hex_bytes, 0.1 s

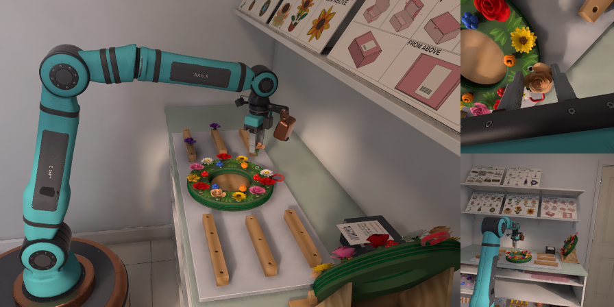R 110 551 1120, 0 100 1, 51 0 86, 41. Base. Camera 1499, 2 46 89, 100 -4 0

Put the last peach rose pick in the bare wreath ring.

7E67DD858800800800B04800800800
